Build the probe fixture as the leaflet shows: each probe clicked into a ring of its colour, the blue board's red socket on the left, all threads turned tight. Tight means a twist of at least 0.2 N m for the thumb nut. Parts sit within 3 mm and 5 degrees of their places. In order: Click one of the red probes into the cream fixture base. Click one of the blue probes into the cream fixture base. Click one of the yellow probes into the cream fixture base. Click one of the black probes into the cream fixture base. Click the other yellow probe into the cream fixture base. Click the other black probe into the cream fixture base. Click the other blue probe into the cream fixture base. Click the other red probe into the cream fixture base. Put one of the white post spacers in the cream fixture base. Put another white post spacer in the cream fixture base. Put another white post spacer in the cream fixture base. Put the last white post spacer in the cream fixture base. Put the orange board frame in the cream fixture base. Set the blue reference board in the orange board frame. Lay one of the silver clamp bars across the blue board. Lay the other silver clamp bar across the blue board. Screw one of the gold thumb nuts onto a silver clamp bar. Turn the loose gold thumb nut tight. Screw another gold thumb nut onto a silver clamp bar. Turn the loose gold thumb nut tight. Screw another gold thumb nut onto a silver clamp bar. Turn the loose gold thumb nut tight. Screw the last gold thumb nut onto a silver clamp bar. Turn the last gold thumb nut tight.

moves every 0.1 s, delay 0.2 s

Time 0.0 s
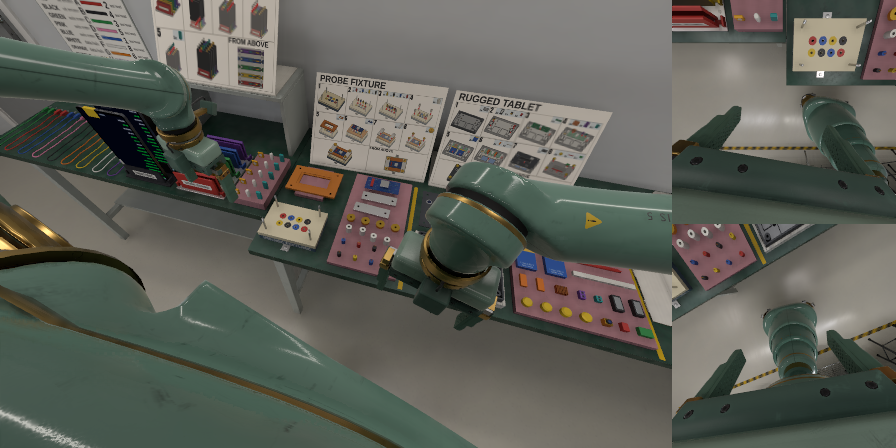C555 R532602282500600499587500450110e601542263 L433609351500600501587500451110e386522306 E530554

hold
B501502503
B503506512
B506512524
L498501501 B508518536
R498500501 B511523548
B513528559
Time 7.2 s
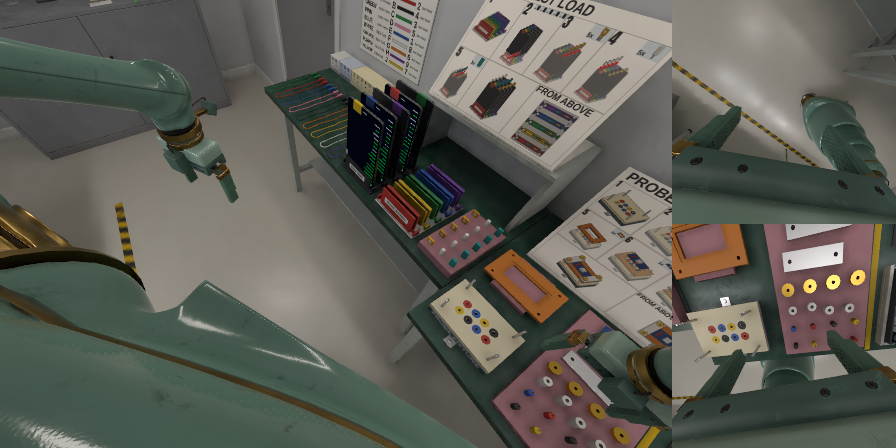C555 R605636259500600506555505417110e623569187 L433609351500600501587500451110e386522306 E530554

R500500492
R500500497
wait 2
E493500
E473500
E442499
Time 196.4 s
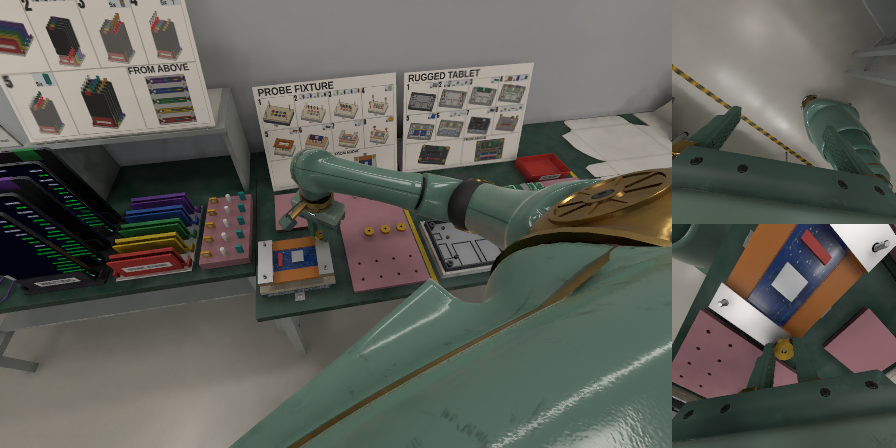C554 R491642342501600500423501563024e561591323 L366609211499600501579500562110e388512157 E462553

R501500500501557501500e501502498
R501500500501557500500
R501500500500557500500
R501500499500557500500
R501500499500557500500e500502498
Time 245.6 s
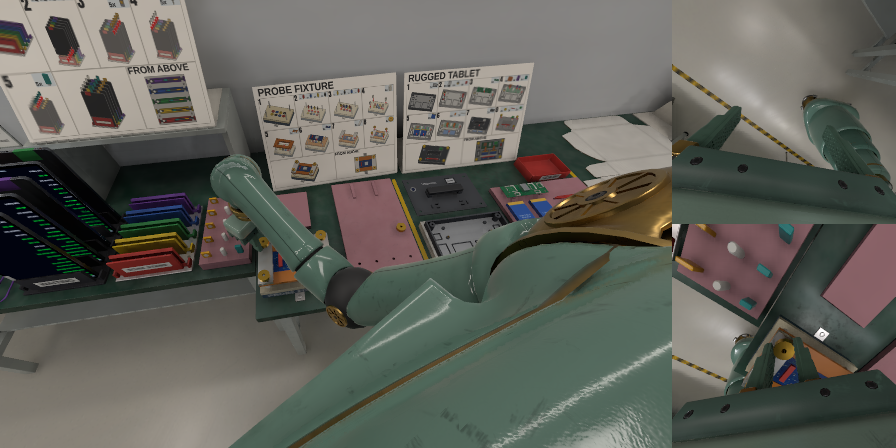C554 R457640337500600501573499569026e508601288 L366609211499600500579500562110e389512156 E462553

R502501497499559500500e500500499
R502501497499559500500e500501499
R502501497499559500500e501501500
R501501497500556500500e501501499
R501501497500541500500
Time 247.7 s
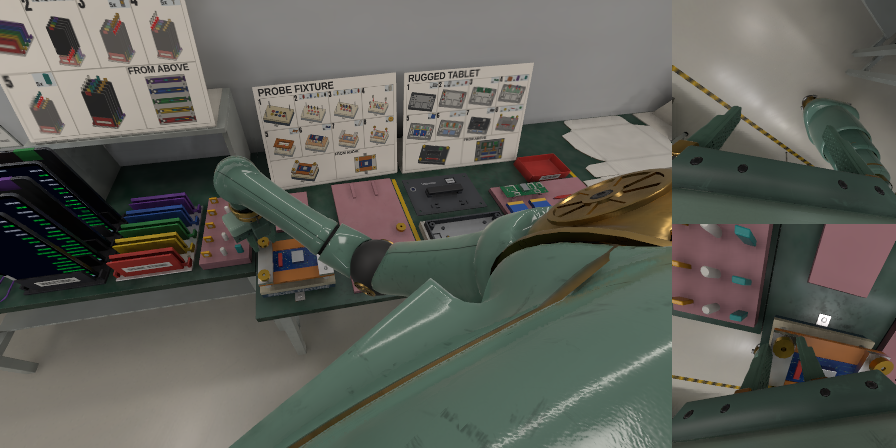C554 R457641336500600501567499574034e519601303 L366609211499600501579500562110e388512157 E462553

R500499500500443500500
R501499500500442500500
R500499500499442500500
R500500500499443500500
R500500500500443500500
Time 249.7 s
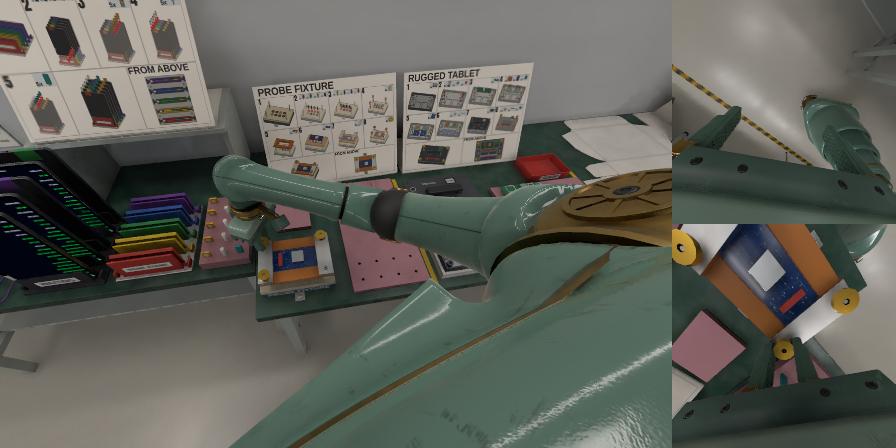C554 R457641336501600500468500405024e527591320 L366609211499600501579500562110e388512157 E462553

hold
R501500499500524500500e499504495
R501500499500547500500
R501500499500558500500
R501500500500558500500
R501500500500559500500e498506493
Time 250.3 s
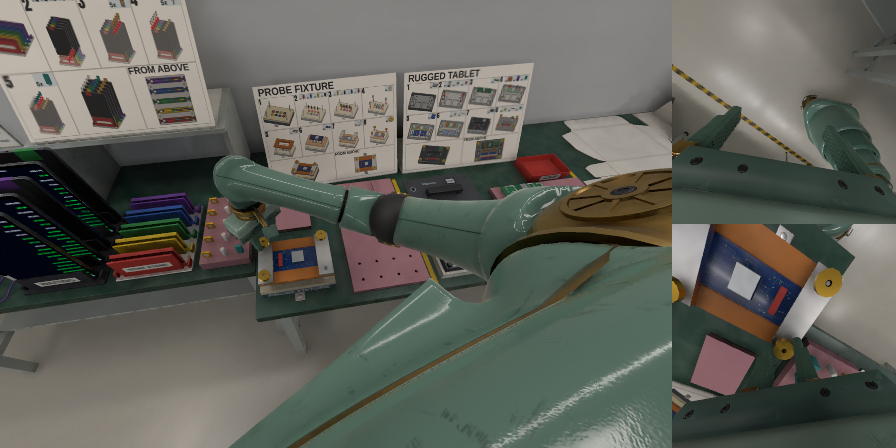C554 R457641336500600500424501435024e526593319 L366609211499600501579500562110e388512157 E462553

R501500500500559500500
R501500500500559500500
R501500500501559500500
R501500500501559500500
R501500499500559500500e497507490
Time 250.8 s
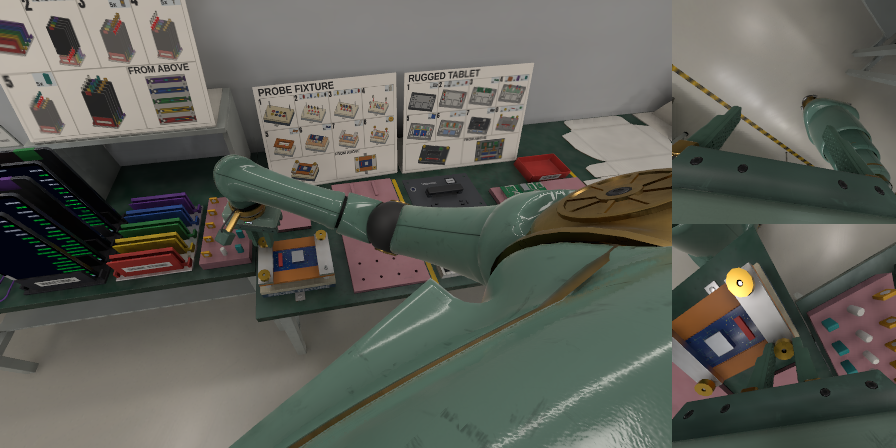C554 R457641336500600500406500534024e525595315 L366609211499600501579500562110e389512157 E462553

R502500499500558500500
R502500499500558500500
R502500499500559500500
R502500499500559500500e494507486
R502500499500559500500
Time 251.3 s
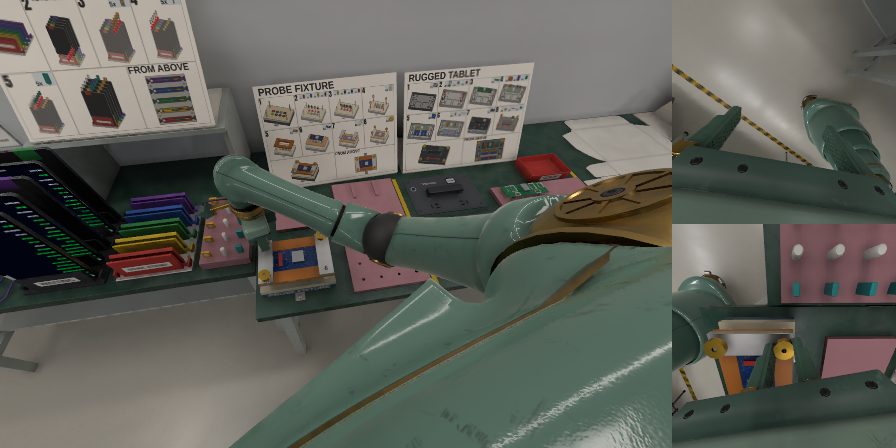C554 R457640336500600500483500599024e523598311 L366609211499600501579500562110e389512156 E462553

R502500499500558500500
R502501498500559500500
R502501498500559500500
R502501498500559500500
R502501498500558500500
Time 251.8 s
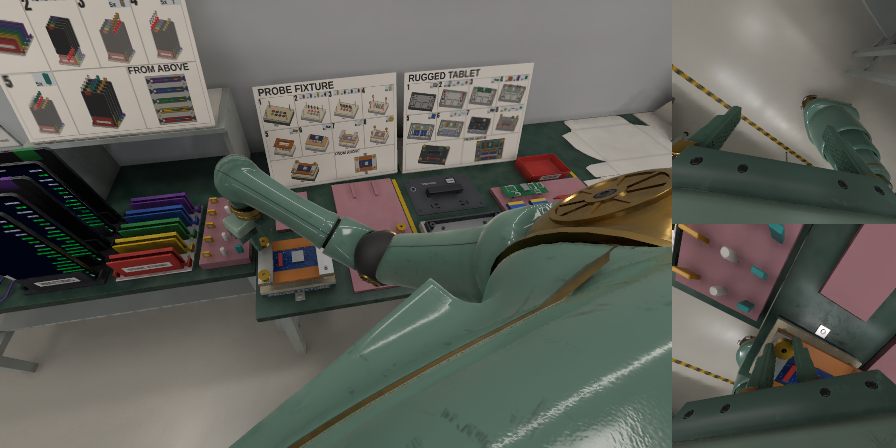C554 R457640337500600501578500563024e519601303 L366609211499600501579500562110e389512156 E462553

R502501498500558500500
R502501497499559500500
R502501497499559500500
R501501497499555500500
R501501497499541500500e490498486
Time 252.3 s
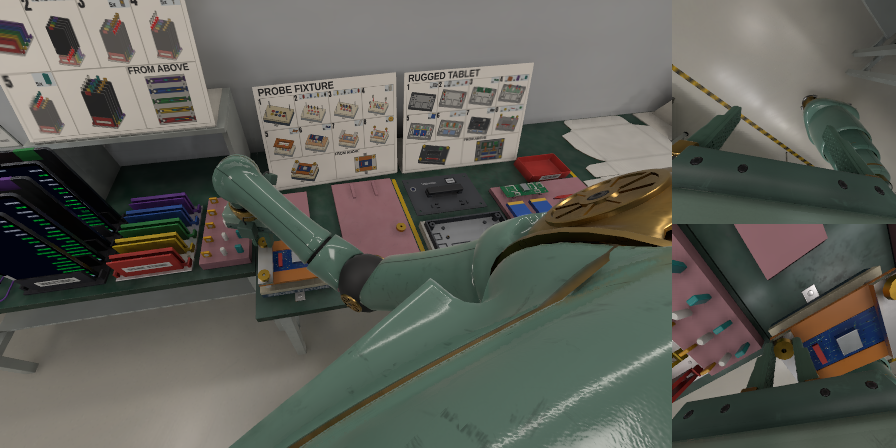C554 R457640337500600501593501464024e511602292 L366609211499600501579500562110e389512156 E462553

R501501497499525500510
R501501497499512500500
hold
hold
hold
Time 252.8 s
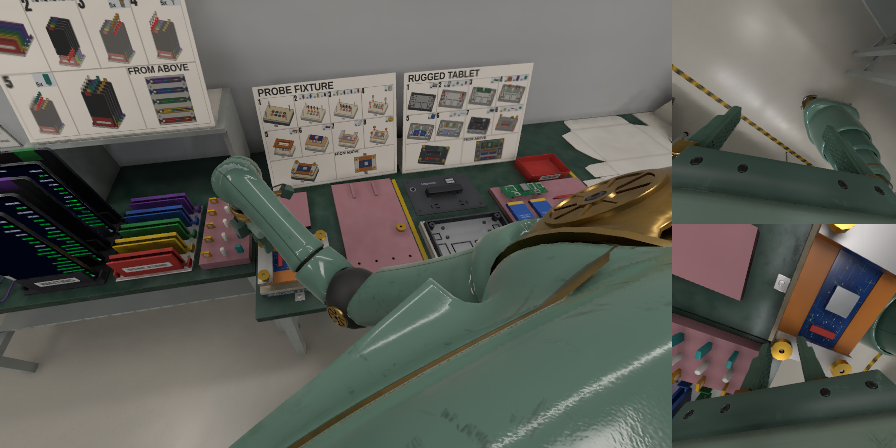C554 R457641336500600500569500428034e508602288 L365609211499600501579500562110e388512157 E462553

hold
R501499500500475500500
R501499500500450500500e514503517
R501500501500438500500
R500500501500438500500
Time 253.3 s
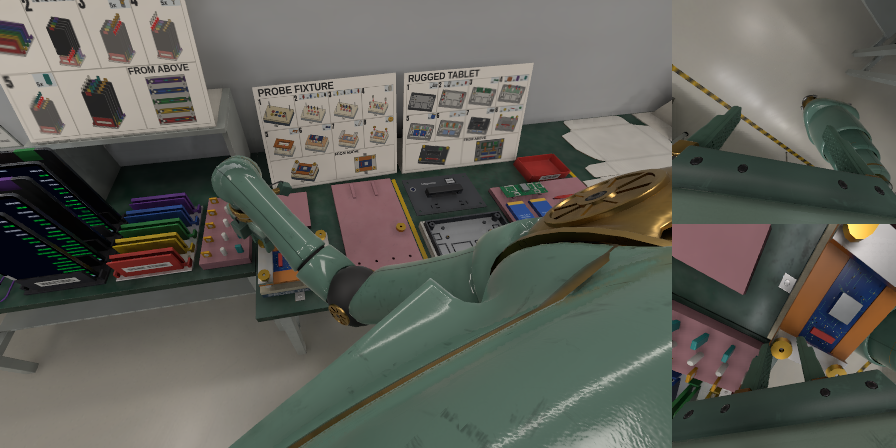C554 R457641336500600501590500456034e511602291 L365609211499600501579500562110e388512157 E462553

R500499500500438500500e516498523
R500499500500439500500
R501500500499438500500
R500499501499437500500
R500499500499438500500
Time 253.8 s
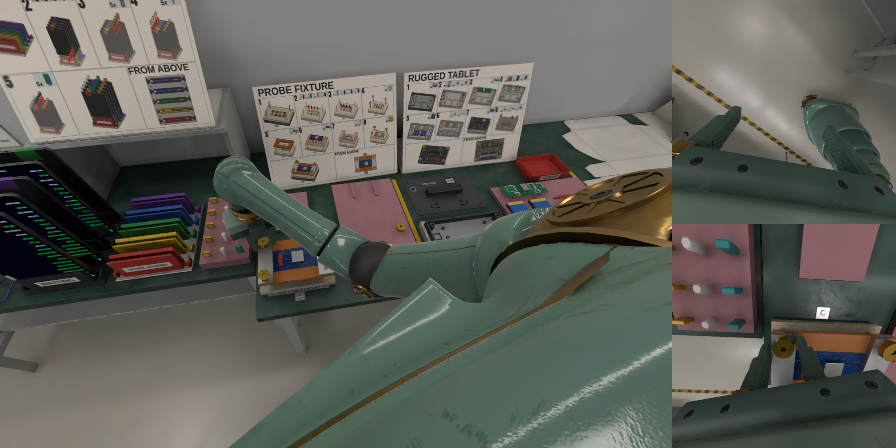C554 R457641336500600501579499562034e519601302 L365609211499600501579500562110e388512157 E462553

R500499500500438500500
R501500500500437500500
R500499500500438500500
R500499500500438500500
R500499500499438500500
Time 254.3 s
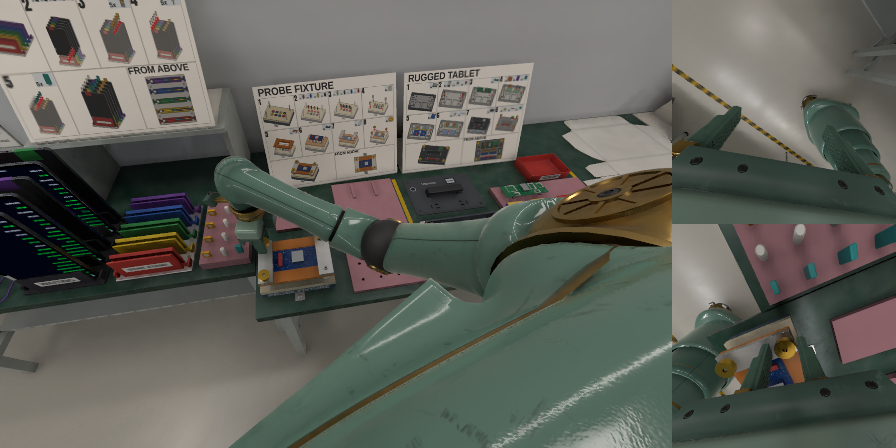C554 R457641336500600501479499598034e523598311 L365609211499600501579500562110e388512157 E462553

R500499500499438500500
R501500501500438500500
R500500500500437500500
R501499500500438500500e502496505
R500499500500438500500
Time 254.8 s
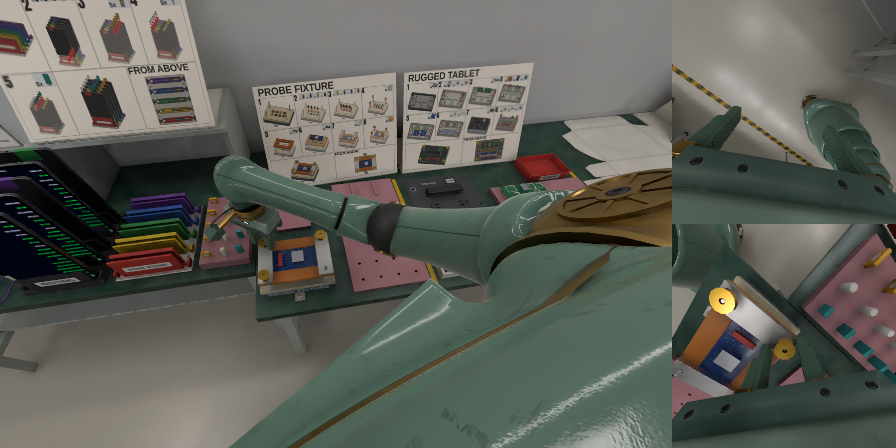C554 R457641336501600500403500523034e526594316 L365609211499600501579500562110e388512157 E462553

R500499500500438500500
R500500500500438500500
R500500500500438500500
R500499500500437500500
R501499500500441500500e502499503
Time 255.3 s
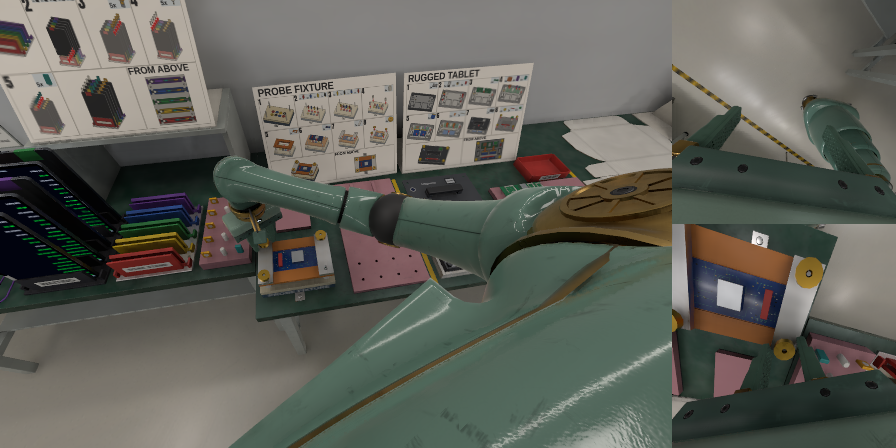C554 R457641336501600501437501422034e526592319 L365609211499600501579500562110e388512157 E462553

R501499500499456500500
R500500500499474500466
R500500500500489500500
hold
hold
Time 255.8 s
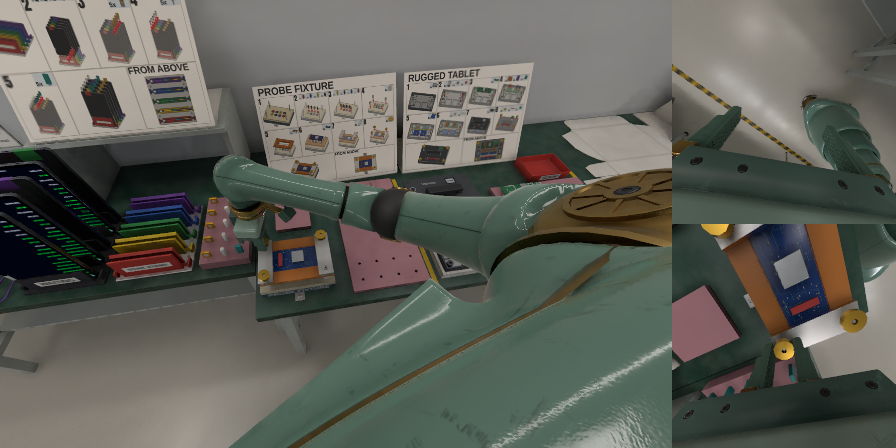C554 R457641336501600500499500400024e527591321 L366609211499600501579500562110e388512157 E462553

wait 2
R500500499500525500500
R500500499500549500500
R500500499500561501500
R500500500500562501500e499506493
R501500500500563500500
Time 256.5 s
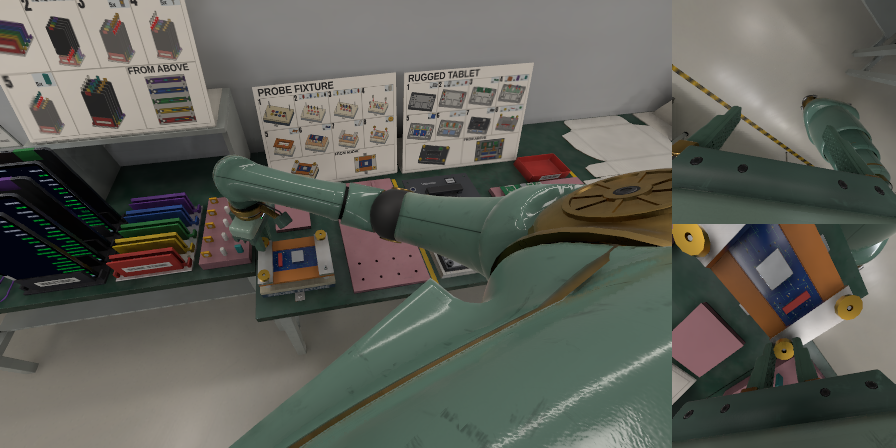C554 R457641336501600500456500410024e527592320 L366609211499600501579500562110e388512157 E462553

R501500500500563500500
R501500500500562500500
R501500500500562500500
R501500500500562500500e497506491
R501500500500562500500
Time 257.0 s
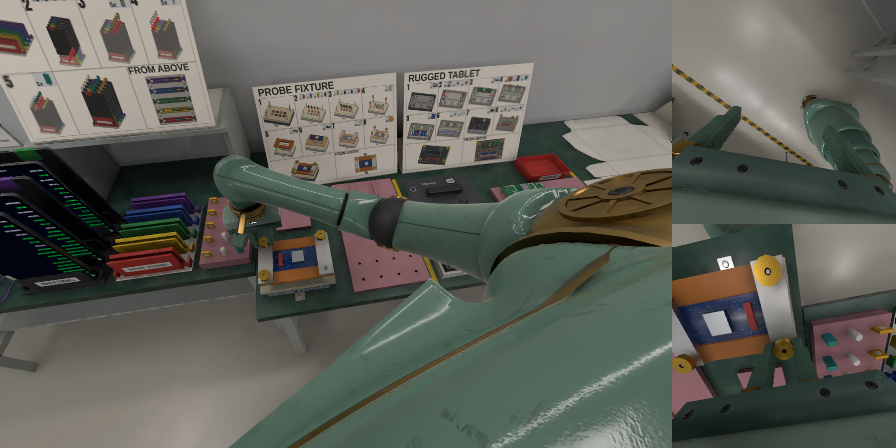C554 R457641336500600500400500501024e526594317 L366609211499600501579500562110e388512157 E462553

R501500500500562500500
R502500500500562500500
R502500499500562500500e496508488
R502501499500562500500
R502501499500562500500
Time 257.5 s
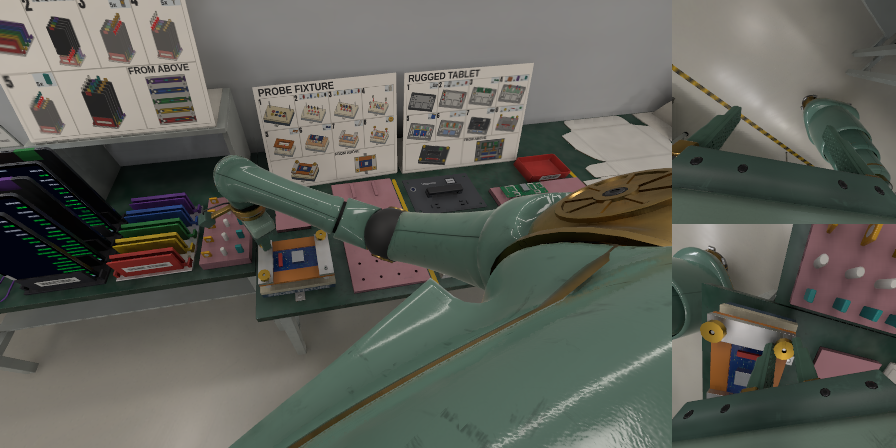C554 R457641336500600500458500591024e524597312 L366609211499600501579500562110e389512157 E462553

R502501499500562500500
R502501499500563500500
R502501498500562500500
R502501498500562500500
R502501498500562500500
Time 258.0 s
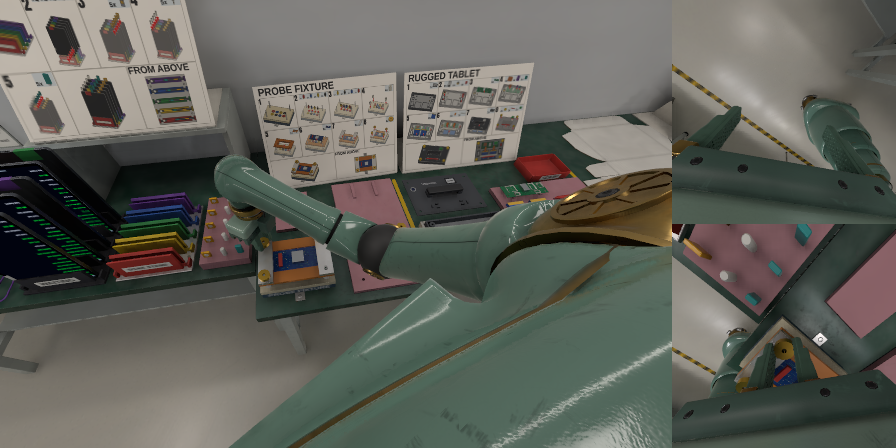C554 R457641337500600500563500577024e520600305 L366609211499600501579500562110e389512157 E462553

R502501497500562500500
R502501497499562500500
R502501497499563500500
R501502497499559500500
R501502497499544500500
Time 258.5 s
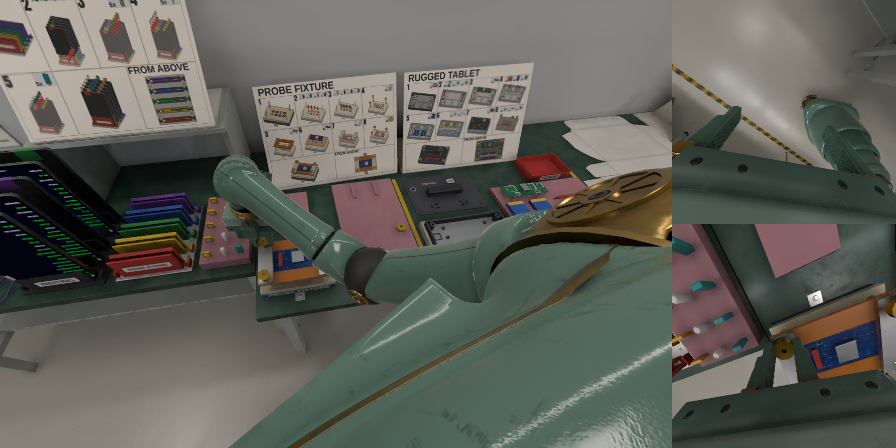C554 R457641337500600501597500477024e513602294 L366609211499600501579500562110e389512156 E462553

R501502497499526500510
R501502497499511500500
hold
R500499499
hold
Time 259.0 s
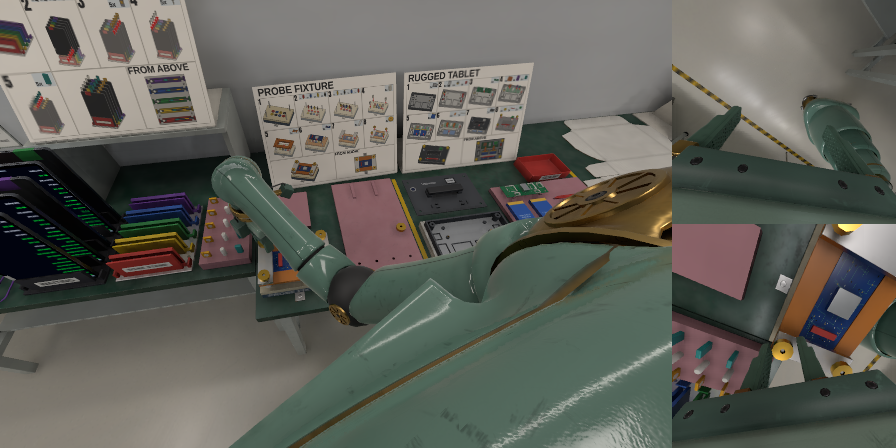C554 R457641336500600500570500429034e509602289 L366609211499600501579500562110e388512157 E462553

hold
hold
R500499500500475500500e508501510
R500499500500450500500
R501500501500439500500
R501499501500437500500e517499524
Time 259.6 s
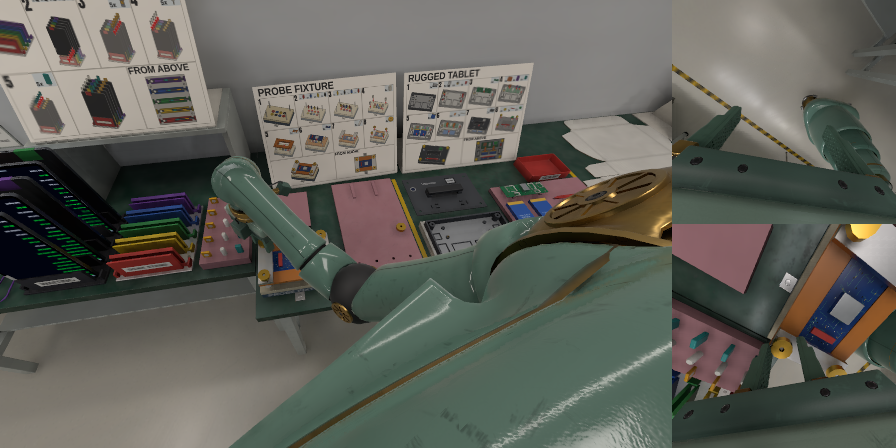C554 R457641336500600501590500456034e511602292 L366609211499600501579500562110e388512157 E462553

R501499501500437500500
R501499501499439500500
R501500500499438500500
R500499500499438500500
R500499500500438500500
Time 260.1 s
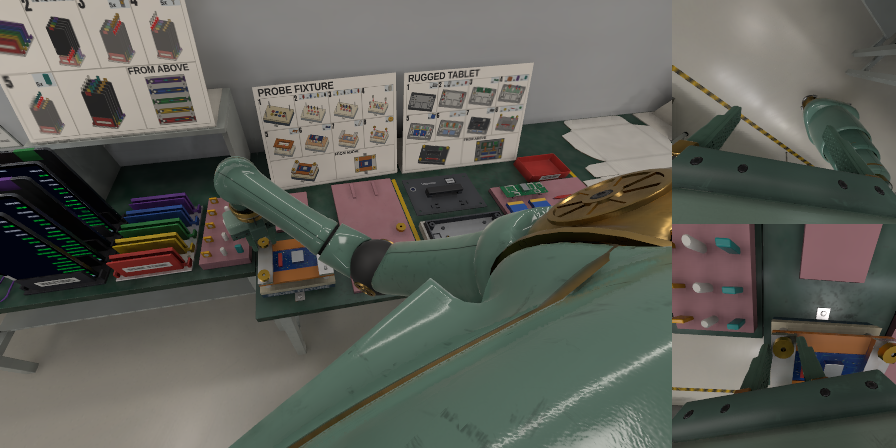C554 R457641336500600501578499563034e519601303 L365609211499600501579500562110e388512157 E462553

R500499501500438500500
R501500500500438500500
R501499500499439500500
R500499500499438500500
R500499501500437500500
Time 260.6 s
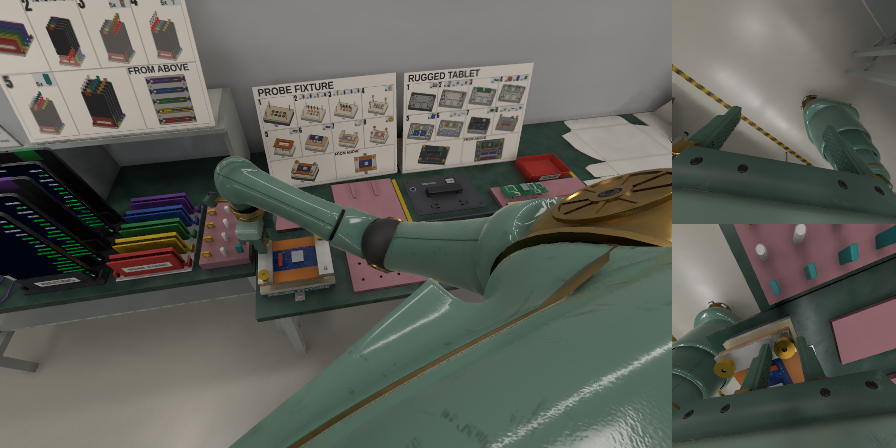C554 R457641336500600500478500598034e524598311 L365609211499600501579500562110e388512157 E462553

R500500500500437500500
R500499500500438500500
R500499500500437500500
R500500500500438500500
R500500500500438500500e502497504
